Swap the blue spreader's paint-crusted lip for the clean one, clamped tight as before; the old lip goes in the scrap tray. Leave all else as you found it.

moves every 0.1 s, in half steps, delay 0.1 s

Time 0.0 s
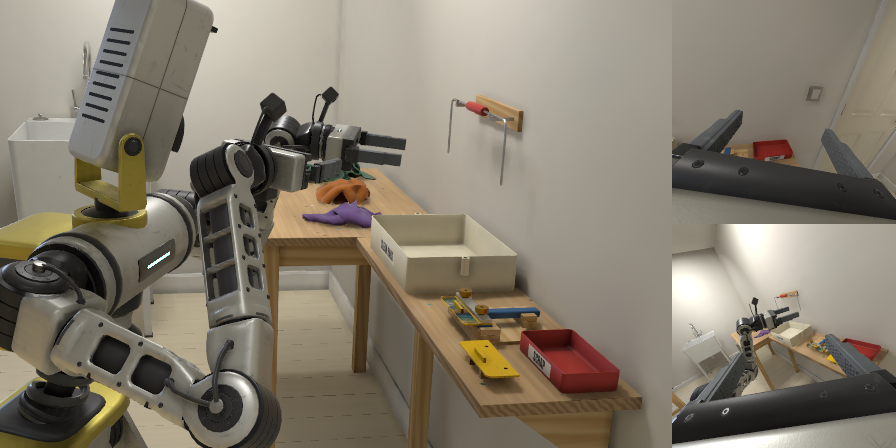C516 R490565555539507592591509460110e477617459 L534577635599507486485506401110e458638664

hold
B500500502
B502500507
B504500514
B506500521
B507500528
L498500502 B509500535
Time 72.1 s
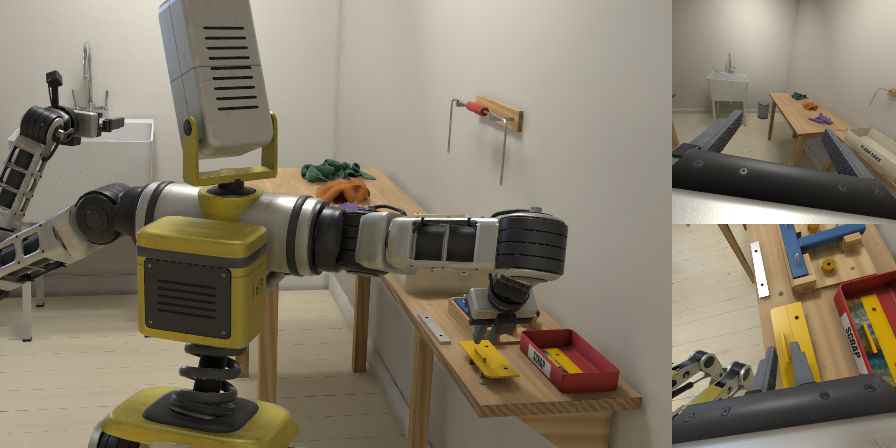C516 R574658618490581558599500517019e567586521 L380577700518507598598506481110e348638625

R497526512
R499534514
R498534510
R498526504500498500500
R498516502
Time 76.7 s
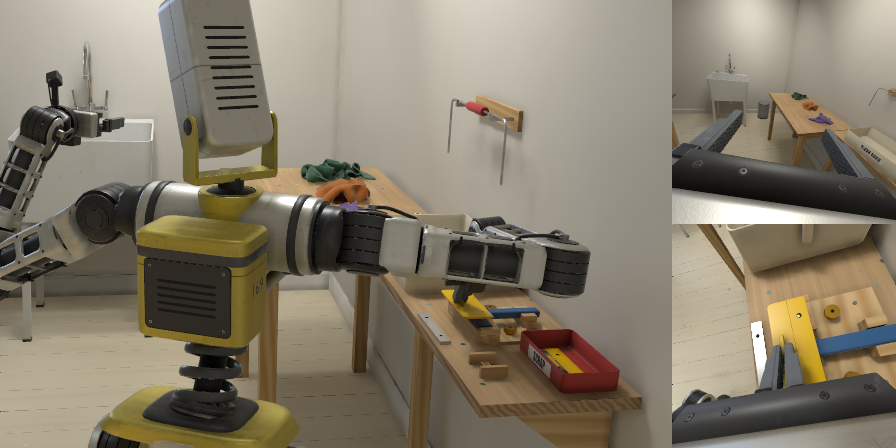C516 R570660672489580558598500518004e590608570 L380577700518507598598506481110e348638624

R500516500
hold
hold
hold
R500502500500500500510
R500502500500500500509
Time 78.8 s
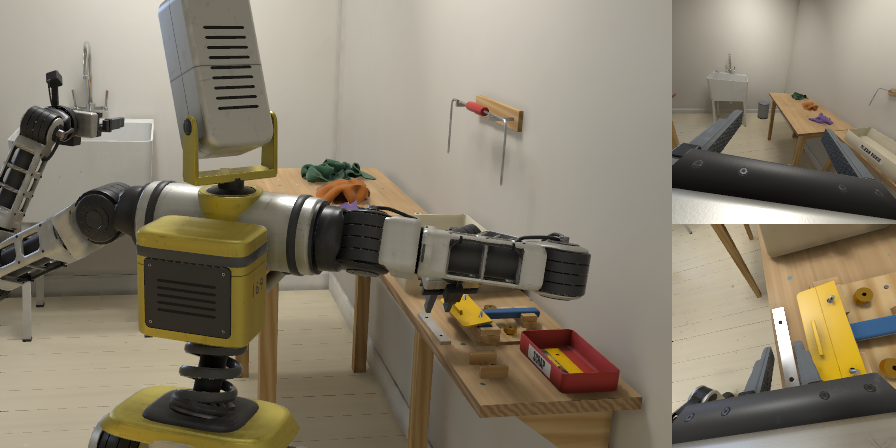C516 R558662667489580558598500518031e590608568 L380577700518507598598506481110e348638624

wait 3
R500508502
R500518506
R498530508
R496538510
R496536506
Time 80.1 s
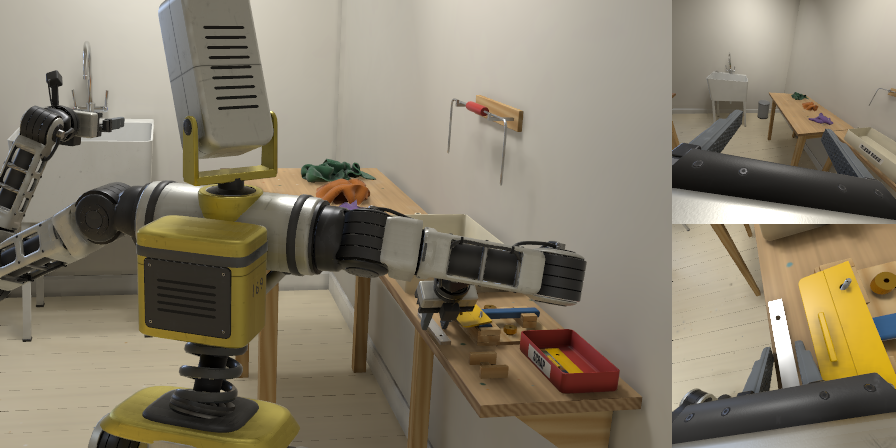C516 R558673669489580558598500518031e590612572 L380577700518507598598506481110e348638624

R500500500500500502469
hold
hold
hold
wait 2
R500490500
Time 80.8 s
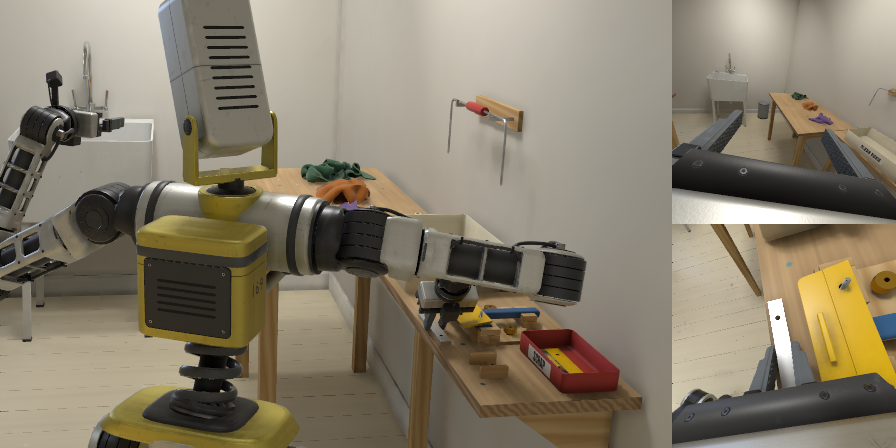C516 R558673669489580559598501518021e590612572 L380577700518507598598506481110e348638624

R500474500
R500444500
R506426502
R522432501
R542452502500502500500
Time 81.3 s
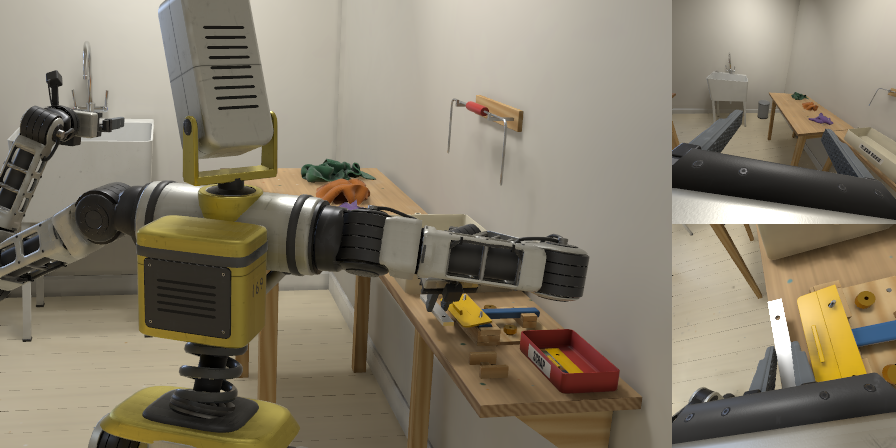C516 R560659669489580558598500518021e590608569 L380577700518507598598506481110e348638624

R546474502
R536488502
R520496501
hold
hold
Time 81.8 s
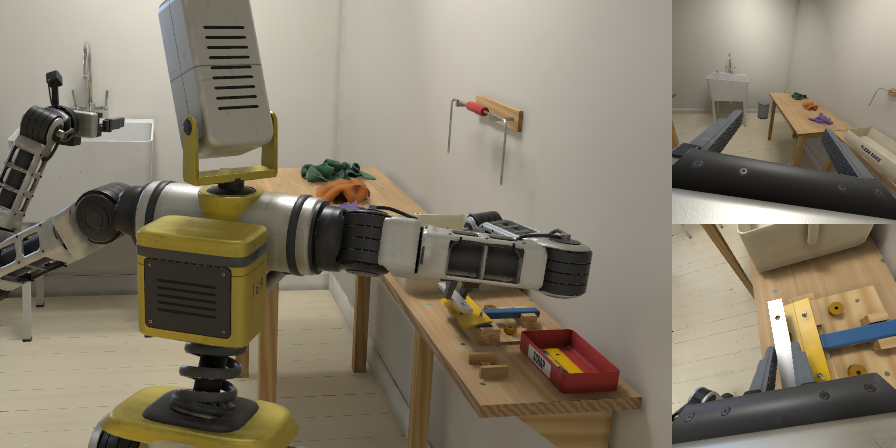C516 R568656669489580559598500517021e590607567 L380577700518507598598506481110e348638624

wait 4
R508500502
R516502505
R529502511
R537502514
R539504514
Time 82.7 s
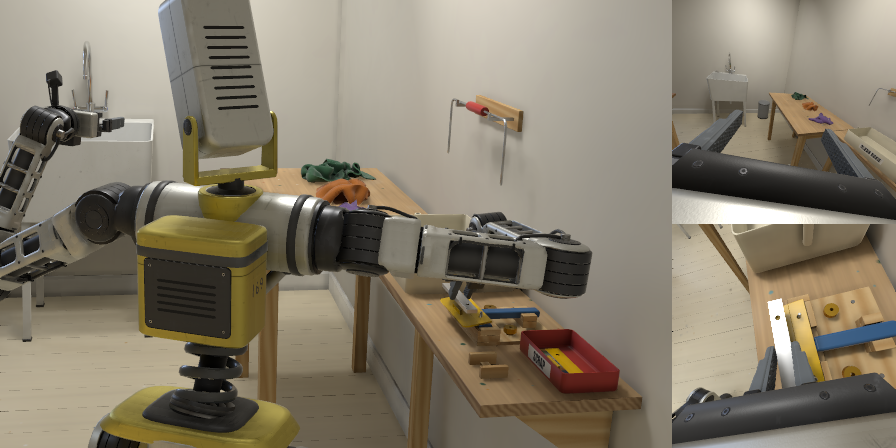C516 R572656671489580558598501518021e590607568 L380577700518507598598506481110e348638624

R533506512
R520510507
R508514504
R502518500
R500518500
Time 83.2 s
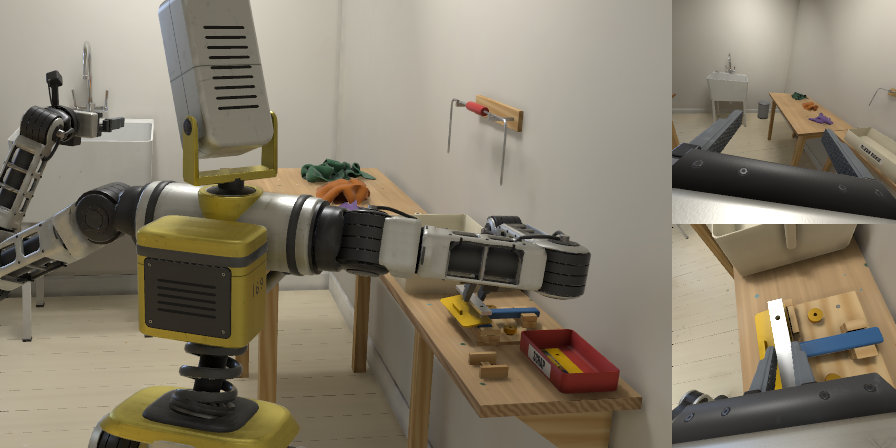C516 R578659673489580559598500518021e590608569 L380577700518507598598506481110e348638624

R500518500500498500500
R500516500
hold
hold
hold
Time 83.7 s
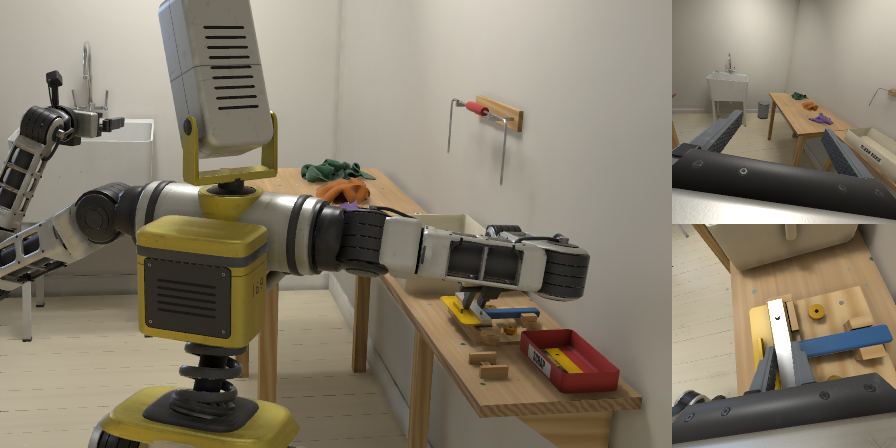C516 R578662673489580559598500518021e590609569 L380577700518507598598506481110e348638624

hold
hold
R500502500500500500510
R500502500500500500508
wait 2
R500494500
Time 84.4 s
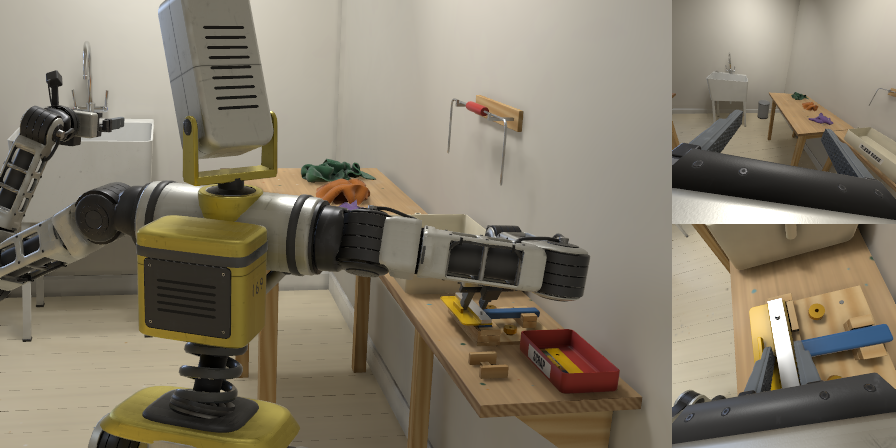C516 R578663673489580559598500518029e590609569 L380577700518507598598506481110e348638624

R500484500
R502472500494490492500
R502466500485474479500
R506470508477460471500
R517486519472450467500
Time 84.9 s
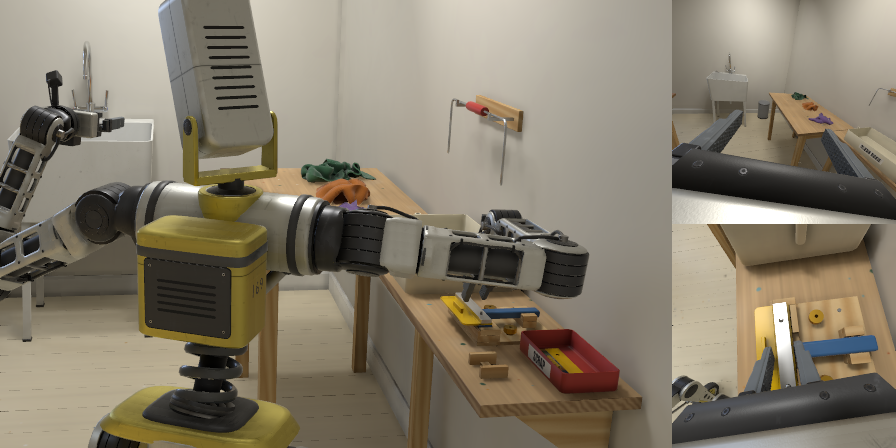C516 R578656673490587549593491535029e590609575 L380577700518507598598506481110e348638624

R524500531470446469503e490502589
R528512539469444471500
R532516544469442473500
R532518544469442477500
R530516541471446481503
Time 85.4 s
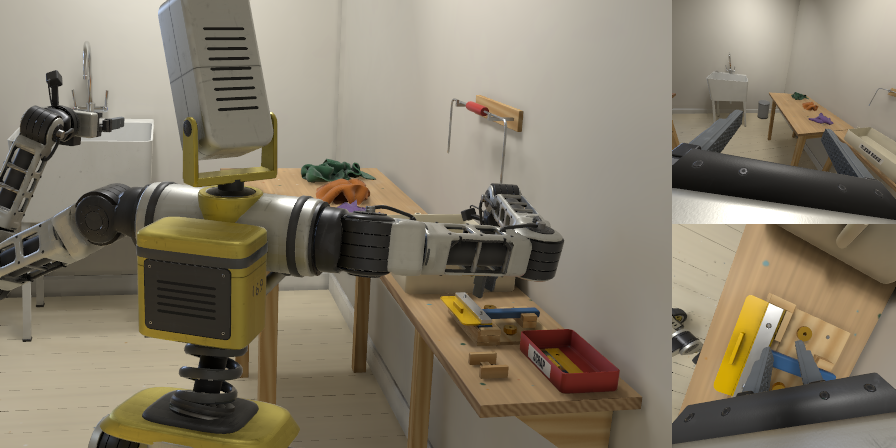C516 R586659683496598518560488579032e585609601 L380577700518507598598506481110e348638625

R526514537473452487500
R521510529480462491500
R515506517486476495500
R510504508492488496500
R504502504498494498500
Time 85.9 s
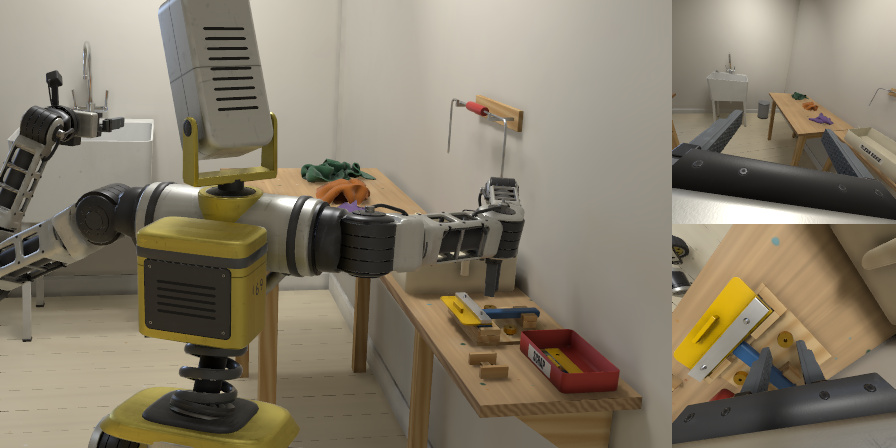C516 R591661689499600500533500594035e574607619 L380577700518507598598506481110e348638625

hold
hold
hold
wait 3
R500520500
R500538500
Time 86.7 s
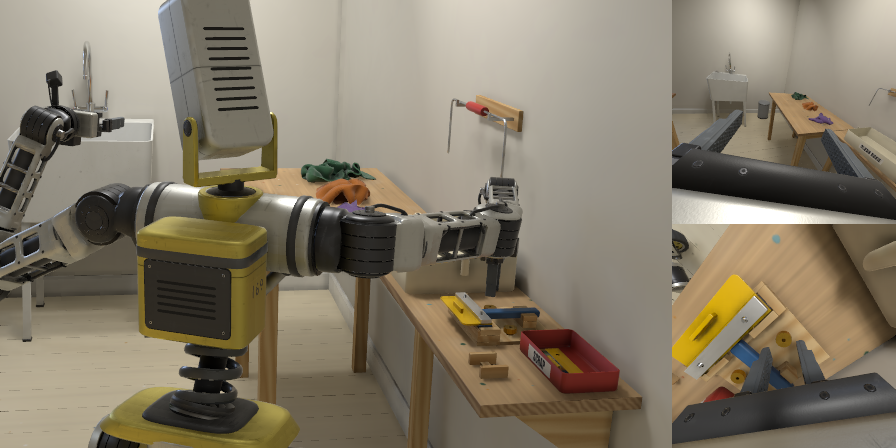C516 R591661690500600500532500595035e574608619 L380577700518507598598506481110e348638625

R500546500
R500542500
R500532500
R500520500
R498508500
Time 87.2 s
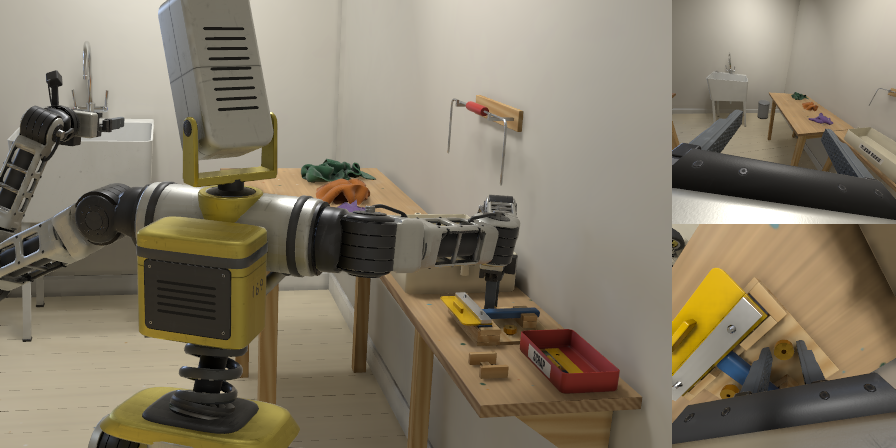C516 R591671690500600500532500595035e573612620 L380577700518507598598506481110e348638625

hold
R500500500
R502500500500500500465
R500500500
hold
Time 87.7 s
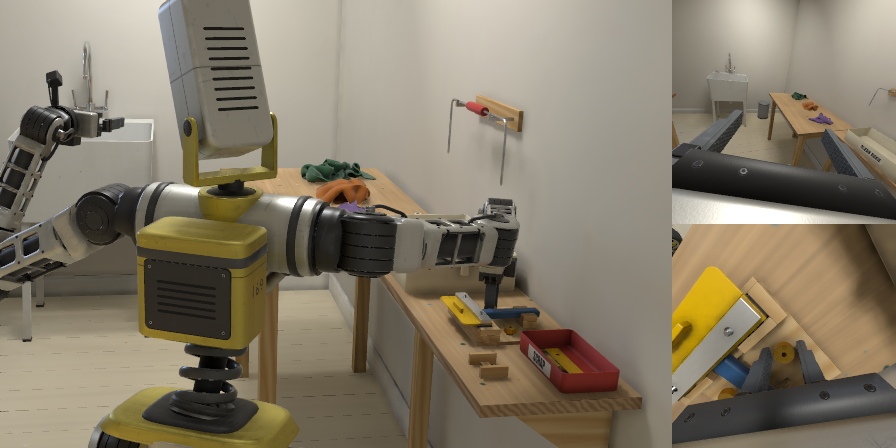C516 R591672690500600500532500595025e573612620 L380577700518507598598506481110e348638625

hold
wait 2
R500490500500496500500
R500476500500484500500
R500458500500446500500
R498446500500408500500
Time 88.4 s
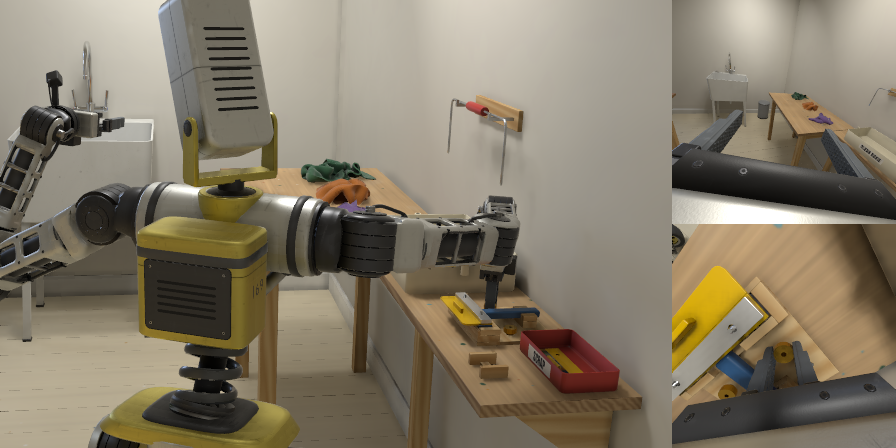C516 R591669690500600500523500597024e574610619 L380577700518507598598506481110e348638625

R492444500500390500500
R484452499500386500500
R468468496500384500500
R454482494500386500500
R448492495500392500500
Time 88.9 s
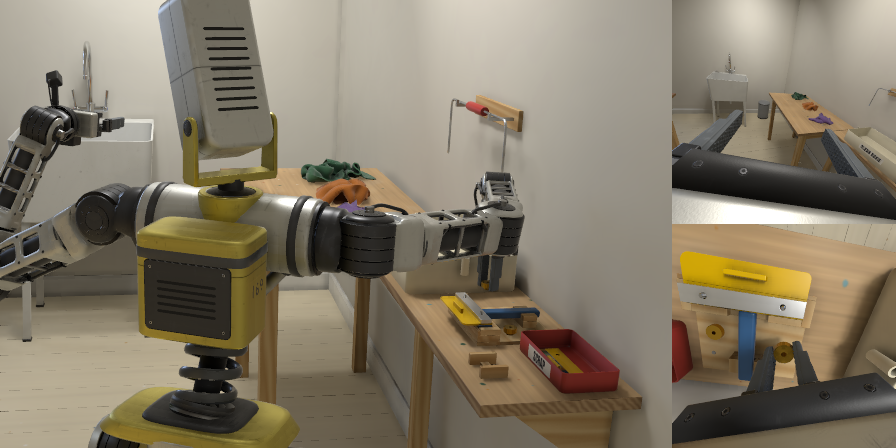C516 R586657689500600500430500571024e576606617 L380577700518507598598506481110e348638625

R452494494498404500500
R464496496498428500500
R478498499500456500500
R490498500500480502500
R496500500500494502500
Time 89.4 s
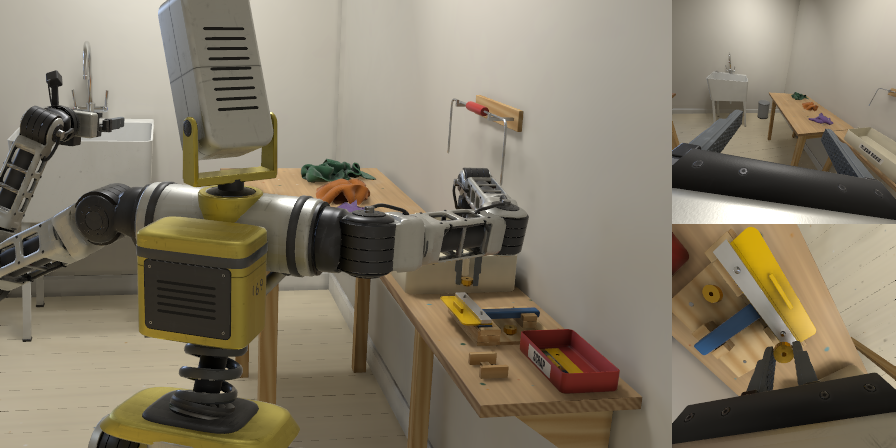C516 R576656688500600500401500513024e577606616 L380577700518507598598506481110e348638625

hold
R500500500
hold
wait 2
R500502494
R499506488500502498500
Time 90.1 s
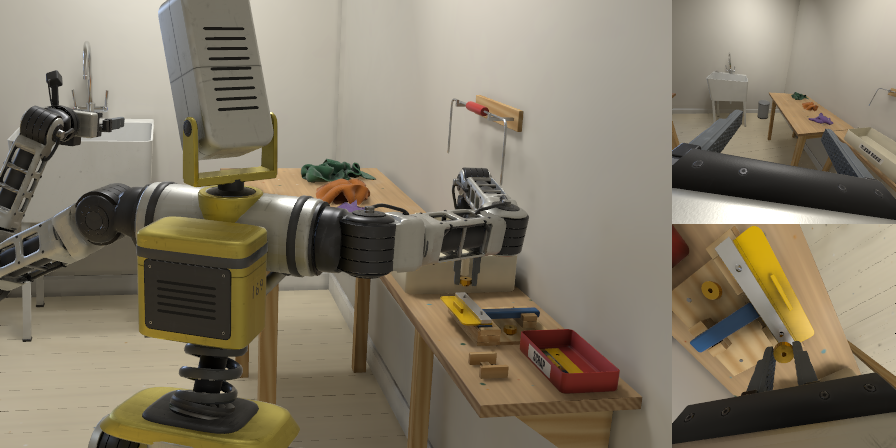C516 R576656688499600500401499512024e577606616 L380577700518507598598506481110e348638625

R501512482500506498500
R501514482500506500500
R499516488
R500516494
R500514498
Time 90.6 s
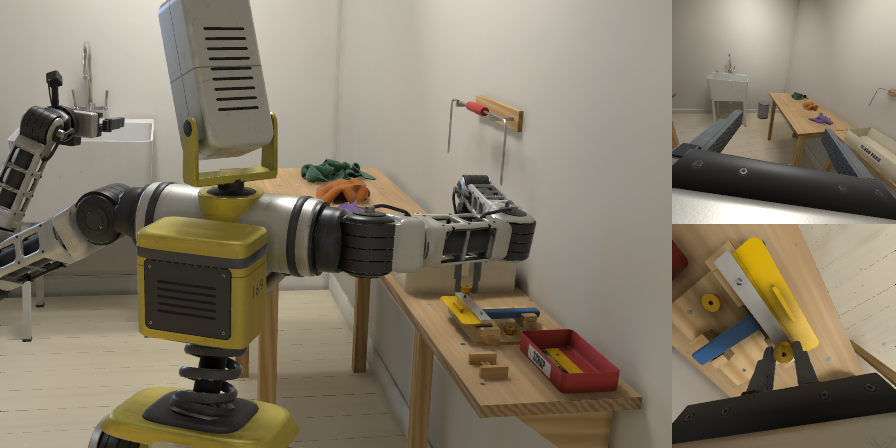C516 R576660685500600500401500516024e579607613 L380577700518507598598506481110e348638625

R500510500
R500510500
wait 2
R500504500
R500500500
R500498502
R500496504
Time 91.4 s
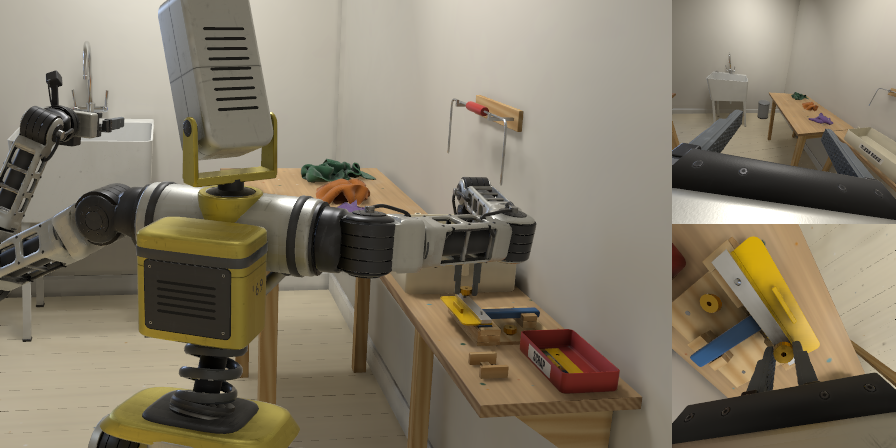C516 R576660685500600500401500516024e579608613 L380577700518507598598506481110e348638625

hold
hold
hold
R500502500
R500506500
R500510500
